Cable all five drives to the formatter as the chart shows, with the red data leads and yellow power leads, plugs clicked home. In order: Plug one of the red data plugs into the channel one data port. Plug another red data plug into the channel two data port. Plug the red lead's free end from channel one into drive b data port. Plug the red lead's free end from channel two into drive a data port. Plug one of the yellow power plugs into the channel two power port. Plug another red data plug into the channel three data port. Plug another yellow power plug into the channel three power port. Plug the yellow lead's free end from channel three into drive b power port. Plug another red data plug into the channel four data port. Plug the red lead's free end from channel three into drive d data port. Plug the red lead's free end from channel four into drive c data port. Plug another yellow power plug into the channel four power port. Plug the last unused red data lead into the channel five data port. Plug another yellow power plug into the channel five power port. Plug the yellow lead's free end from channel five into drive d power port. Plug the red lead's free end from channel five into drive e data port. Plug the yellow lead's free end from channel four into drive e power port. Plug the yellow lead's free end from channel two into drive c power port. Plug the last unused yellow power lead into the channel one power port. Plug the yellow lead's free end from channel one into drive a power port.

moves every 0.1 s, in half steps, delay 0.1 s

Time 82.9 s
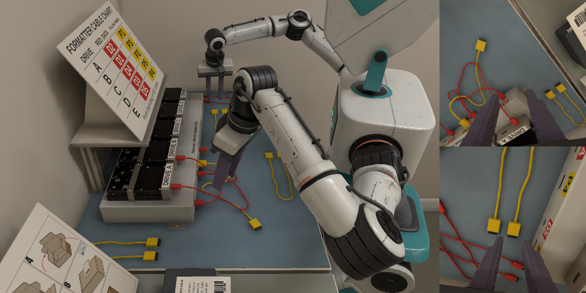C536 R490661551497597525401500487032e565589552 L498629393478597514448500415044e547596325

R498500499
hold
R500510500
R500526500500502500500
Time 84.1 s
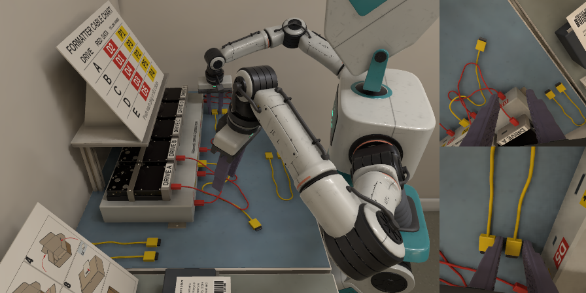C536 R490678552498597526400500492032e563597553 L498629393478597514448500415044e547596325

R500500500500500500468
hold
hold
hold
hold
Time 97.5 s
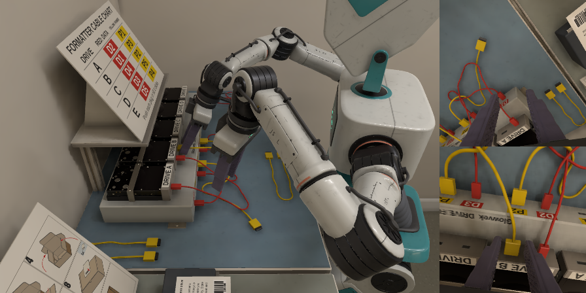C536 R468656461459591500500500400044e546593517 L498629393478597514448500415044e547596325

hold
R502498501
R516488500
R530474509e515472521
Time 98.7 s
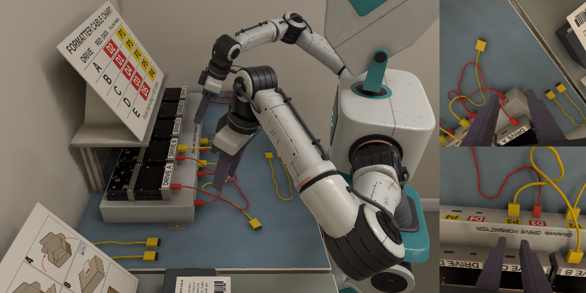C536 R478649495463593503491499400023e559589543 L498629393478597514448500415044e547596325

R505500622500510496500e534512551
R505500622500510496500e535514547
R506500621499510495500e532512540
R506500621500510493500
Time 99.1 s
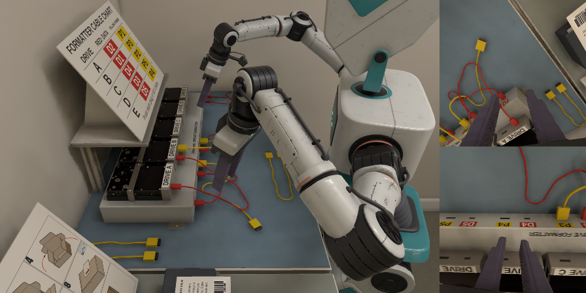C536 R479649521467594505484500401023e567591554 L498629393478597514448500415044e547596325

R506500621500510496500
R504500620500510496500
R504498620500510496500
R504502620500510496500e508508510
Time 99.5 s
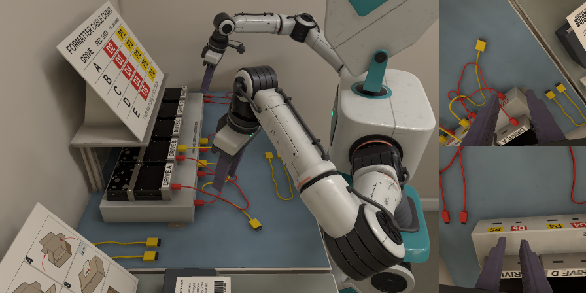C536 R481649548471596506476499403023e572595561 L498629393478597514448500415044e547596325

R506512614500510496500
R503522598499510497500
R502536562501506498500
R501542526
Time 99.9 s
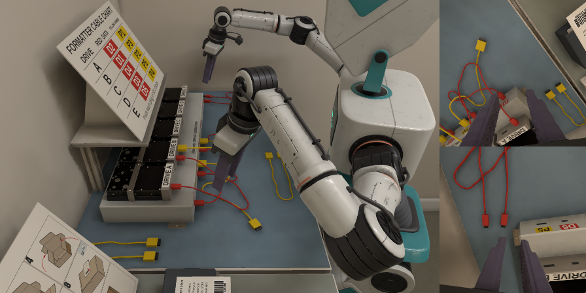C536 R482650570475596507470499404023e573598563 L498629393478597514448500415044e547596325

R500526507
hold
hold
R499500497
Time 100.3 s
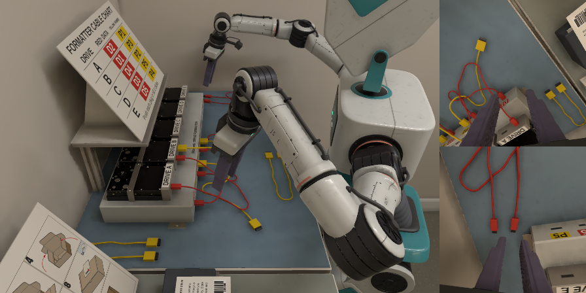C536 R482657576475597508469500405023e573601564 L498629393478597514448500415044e547596325

R498504499
R500522500
R500544500
R500570500500498500500e505522510
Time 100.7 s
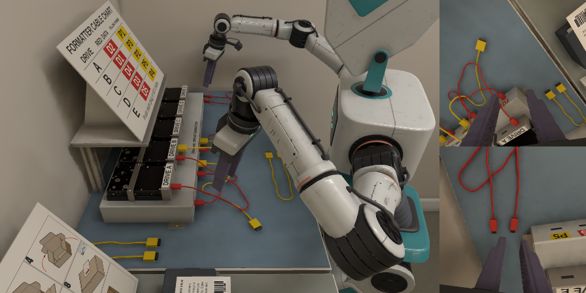C536 R482659575475597508469500405023e573602565 L498629393478597514448500415044e547596325

R498584499e504526509
R500574500500498500500
R500550500
R500524500
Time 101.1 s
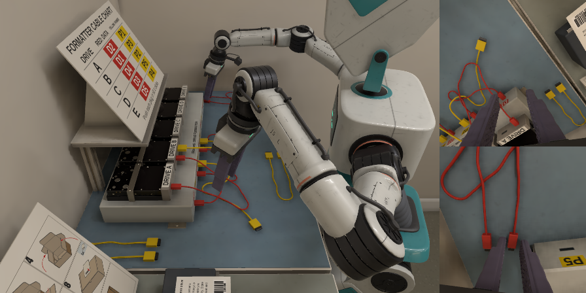C536 R482675575476597508470500405023e574607567 L498629393478597514448500415044e547596325

hold
hold
R500500500500500500477
hold
hold
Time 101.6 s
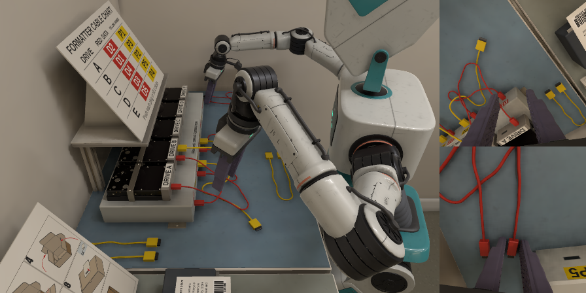C536 R482678575475597508470500405023e574609567 L498629393478597514448500415044e547596325

hold
hold
hold
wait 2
R500480500
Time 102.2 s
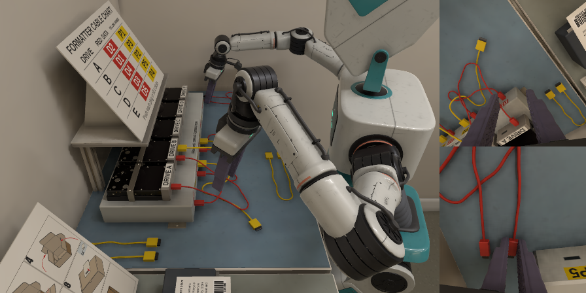C536 R482678575475597508470500405014e574609567 L498629393478597514448500415044e547596325

R500456500
R501426498
R509414496500498500500
R538426488500494500500e534464514
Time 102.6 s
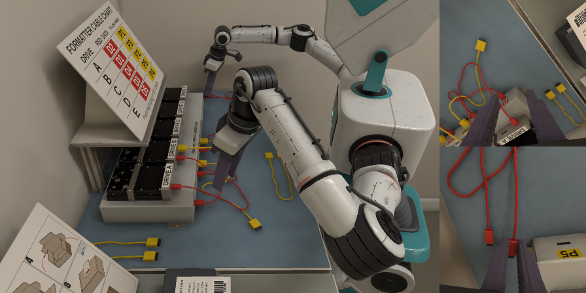C536 R482666575475596508470500404014e574606566 L498629393478597514448500415044e547596325

R563454473500488500500e559472529
R549484439498486499500
R522506403499484497500
R502516384499484497500
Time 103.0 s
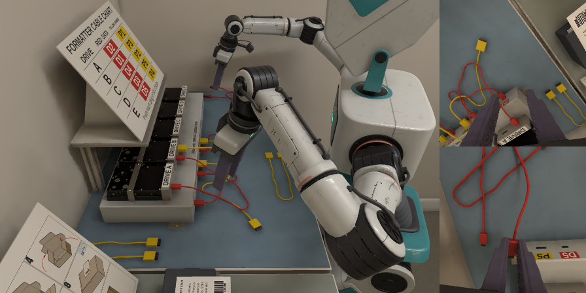C536 R492658565474596506479500402014e583600570 L499629393478597514448500415044e547596325

R495518382498484499500e474494484
R491518384498486499500e465490476
R491516384498486499500e461490472
R491516384498486499500e459492468
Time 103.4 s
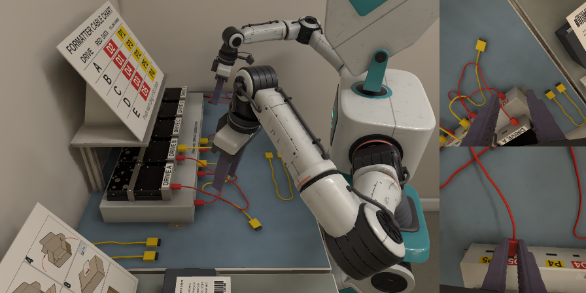C536 R490662540475597503490501401014e578599567 L498629393478597514448500415044e547596325

R491518384497486501500e458494465
R495524394499488502500
R497532412
R494536445
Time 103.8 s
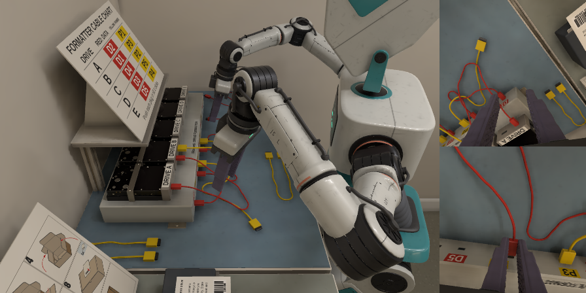C536 R489666519474597501498500400014e569597560 L498629393478597514448500415044e547596325

R487534476498498499500
R490522494
hold
hold
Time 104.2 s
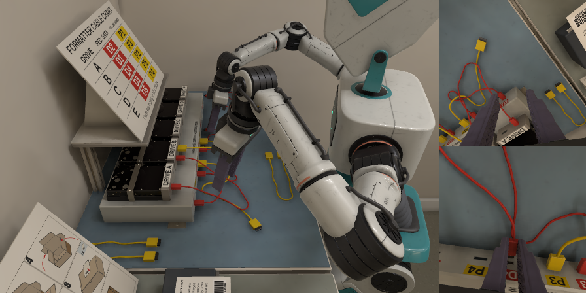C536 R487673511475597500500500400014e564600556 L498629393478597514448500415044e547596325

hold
R495498501
R488498500
R485500498
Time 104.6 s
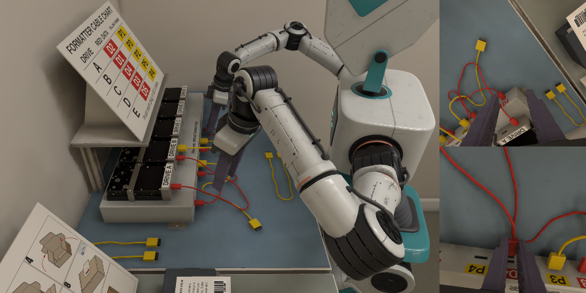C536 R486672511474597500500500400014e564600556 L498629393478597514448500415044e547596325

R484500500
R484500500
R481500500501500503500
R477500500
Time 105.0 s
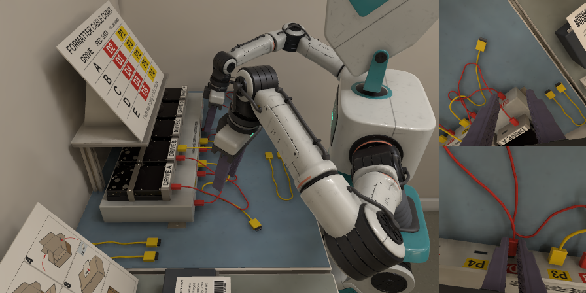C536 R484672511475597500500500400014e562601554 L499629393478597514448500415044e547596325

R474500501
hold
hold
R490500501
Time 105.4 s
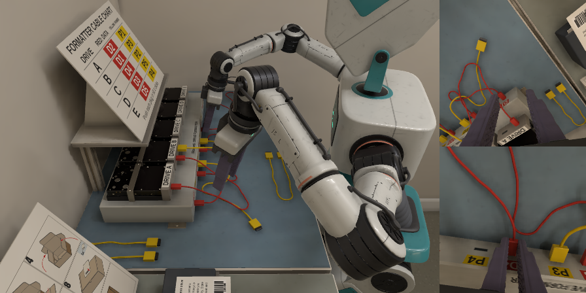C536 R482672511476597500500500400014e560601552 L499629393478597514448500415044e547596325

R499500502
R504500500e509492508
R507500500
hold
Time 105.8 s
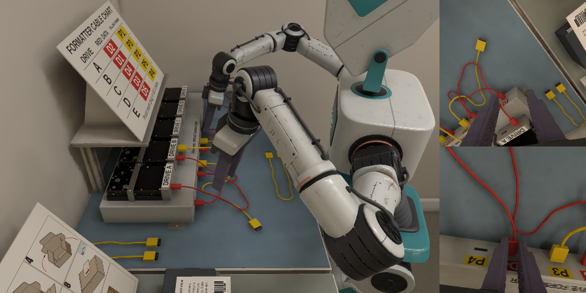C536 R482672511474596500500500400014e561601554 L498629393478597514448500415044e547596325

hold
R507500500499500497530
hold
hold
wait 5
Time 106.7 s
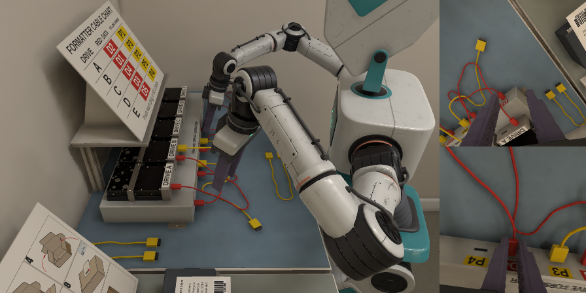C536 R482672511473596500500500400014e562600554 L498629393478597514448500415044e547596325

hold
hold
R500496500
R504480500
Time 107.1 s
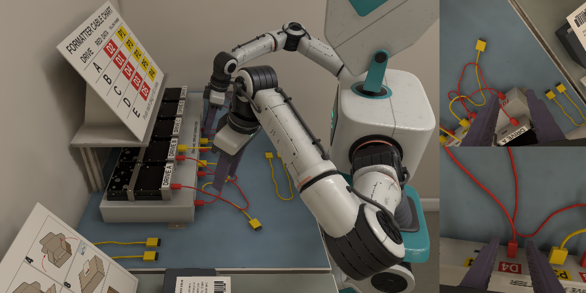C536 R483672511474597500500500400044e562600554 L498629393478597514448500415044e547596325

R509458501
R513430501500496500500
R521414501500488500479e520462503
R529434506501464498500
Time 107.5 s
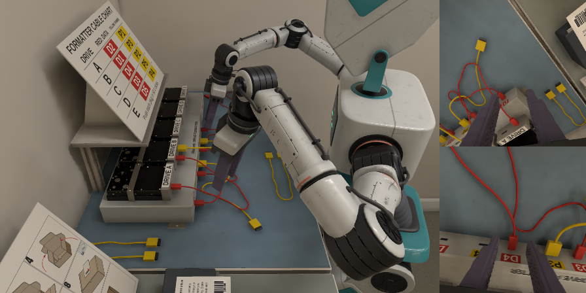C536 R485666511474597500500500400044e564597555 L498629393478597514448500415044e547596325

R536466510500438496500
R537492513500426496500
R534502509502422497500
R534506509502422497500e514520520
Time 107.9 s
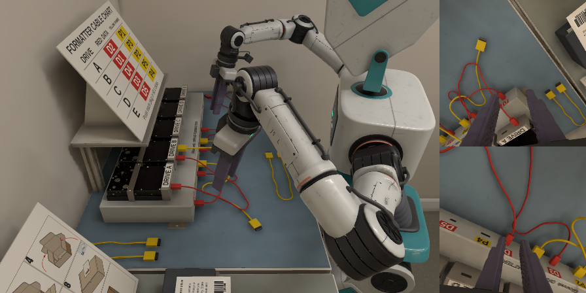C536 R492654513478597490540500408023e570596560 L498629393478597514448500415044e547596325

R535506512502422497500e512512514
R535508512504422498500
R536506510504422498500
R533506511504422498500
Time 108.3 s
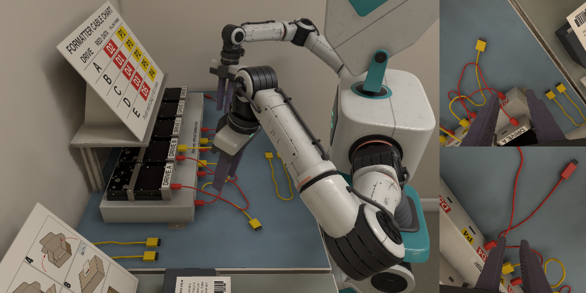C536 R500655515488598482584500446023e573600564 L498629393478597514448500415044e547596325

R535508512503422499500
R535506512503422499500e501506503
R535506512504422500500e500500500
R533506511504424500500
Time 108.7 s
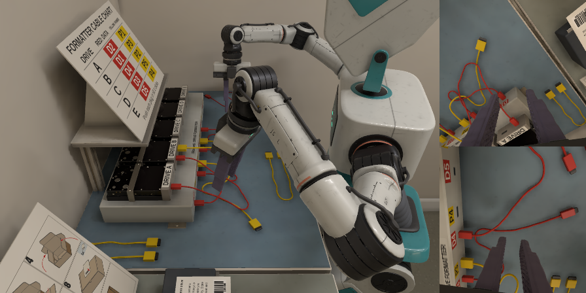C536 R507657517500598480600500502023e573603565 L498629393478597514448500415044e547596325

R534506509504424500500
R535506512503422502500
R535506512503422502500e506504506
R535506512502422501500e507498504
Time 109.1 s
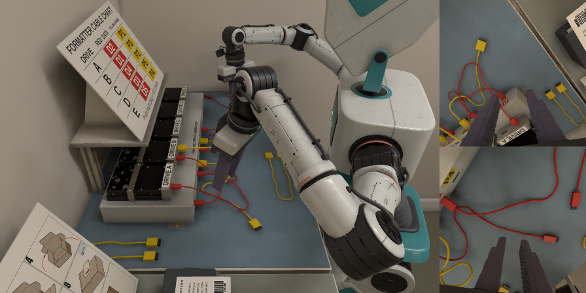C536 R515658520509599486582500557023e573605566 L498629393478597514448500415044e547596325

R535506512502422501500
R535506512501422503500
R533506511502424504500
R536506510501424503500
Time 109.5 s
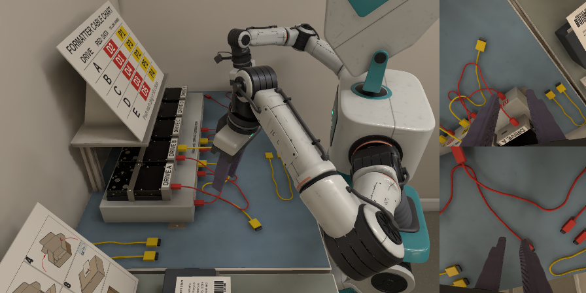C536 R523659522513599495536500593023e575606567 L498629393478597514448500415044e547596325

R534506509501424503500e519504514
R533506511499426502500e520500512
R529504510499432502500
R524504507499448502500
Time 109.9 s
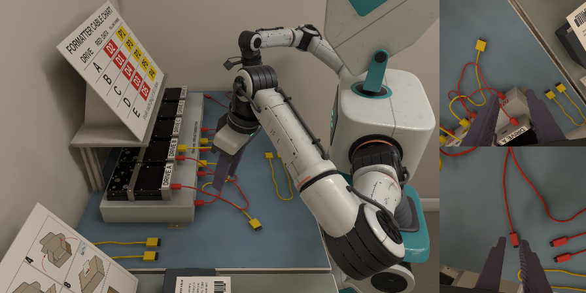C536 R530660524511599503480500598023e579607570 L498629393478597514448500415044e547596325

R517502506499464502500
R510502503500480500500
hold
hold
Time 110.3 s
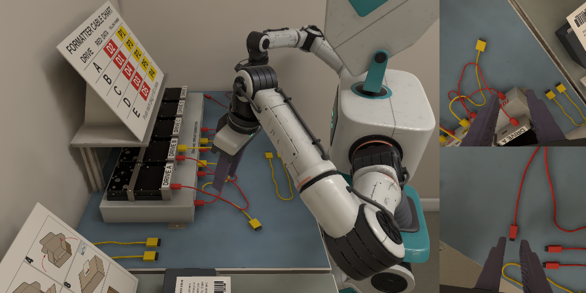C536 R534661526509599505452500588023e583609572 L498629393478597514448500415044e547596325

hold
R500518500
R500538500500502500500
R502558501
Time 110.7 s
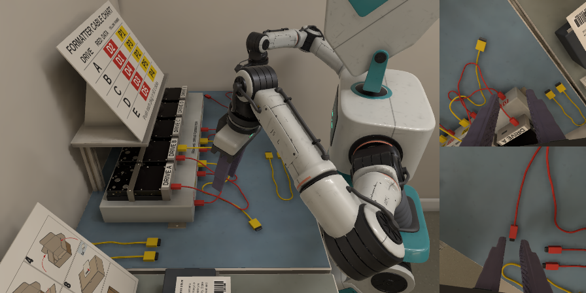C536 R534662526509599505452500588023e582609572 L498629393478597514448500415044e547596325

R499568502
R500560500
R500544500
R500522500
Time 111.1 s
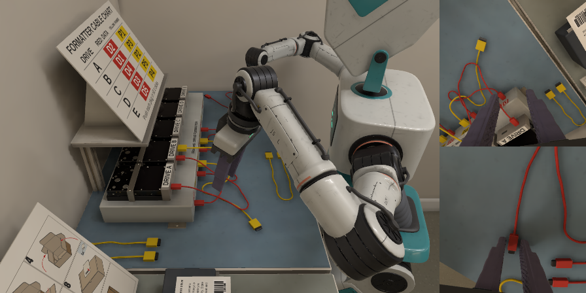C536 R534676526509599505453500588023e583615573 L498629393478597514448500415044e547596325

R500506500
Re503494502
R500500500499500502477
R500500500
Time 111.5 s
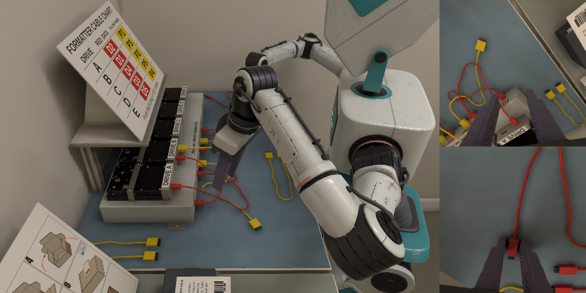C536 R534678526509599505453500588023e583616573 L498629393478597514448500415044e547596325

hold
hold
hold
hold
hold
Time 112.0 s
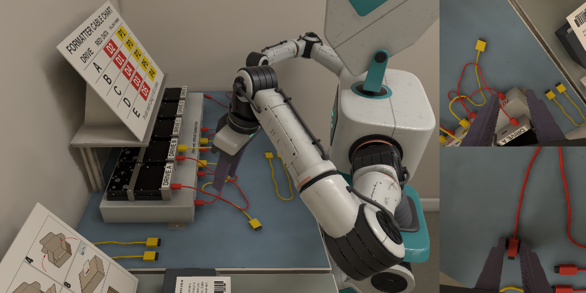C536 R534678526508600505453500588023e583616574 L498629393478597514448500415044e547596325

hold
hold
hold
R500480500
R500458500500502500500
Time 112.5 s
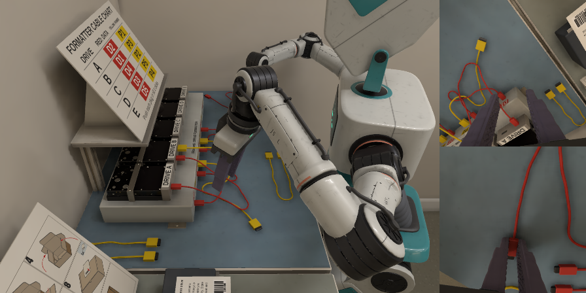C536 R534678526509600505453500588014e583616574 L498629393478597514448500415044e547596325

R498430499500504500500
R497414498501510498500
R484422495501532498500e483462485
R470446491500558500500e480468483
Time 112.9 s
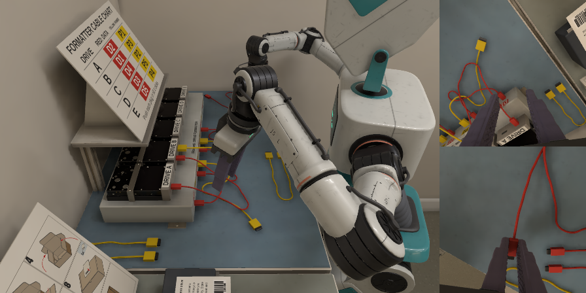C536 R534665526509600505456500590014e583611573 L498629393478597514448500415044e547596325

R464470490500570500500e478476482
R462488489500574500500
R462496489500576500500
R462498489500576500500
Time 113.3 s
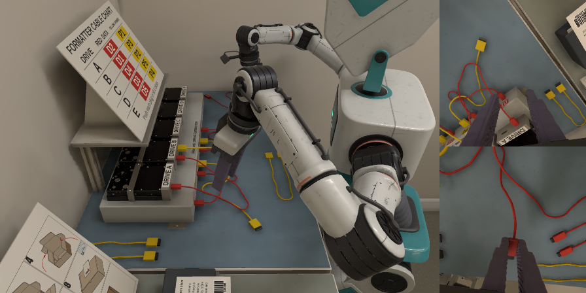C536 R526657523510599499511500599014e578605569 L498629393478597514448500415044e547596325

R462496489500576500500e485488486
R462496489501574503500
R462496489501574503500
R462496489500576500500
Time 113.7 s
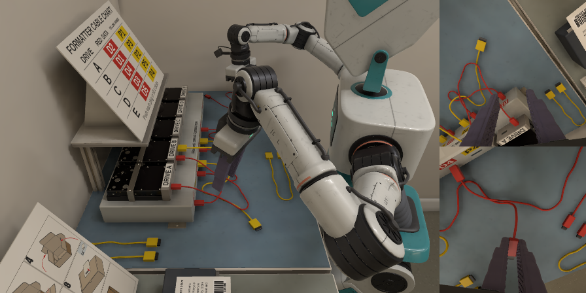C536 R517656521508599494563500578014e574604566 L498629393478597514448500415044e547596325

R461496490500576500500
R462496489499576502500e488488488
R462496489501576503500e489484487
R462496489500574500500e486488484
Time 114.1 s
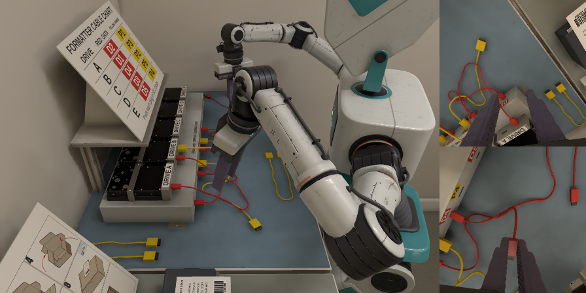C536 R509655519503599490595500530014e571602563 L498629393478597514448500415044e547596325

R462496489500574500500e484490483
R462494489500576500500e487486483
R462496489499576502500e485486482
R462496489499576502500e485484479
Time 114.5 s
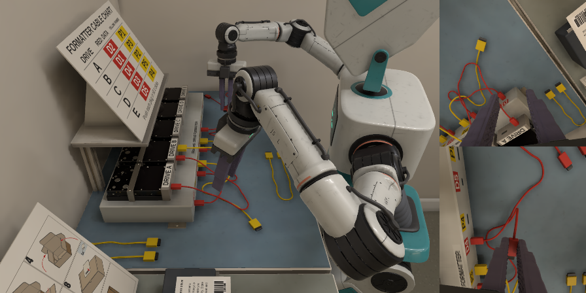C536 R501654516498599490597500474014e568599559 L498629393478597514448500415044e547596325

R462496489500576500500
R462496489500576500500
R462496489502576501500
R462496489502574501500
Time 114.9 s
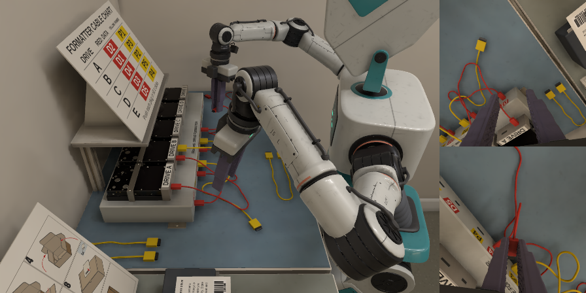C536 R492653514493599493567500426014e564596554 L498629393478597514448500415044e547596325

R462496489499574502500e479484466
R460498489499574502500
R444508492500564500500
R433520494500548500500
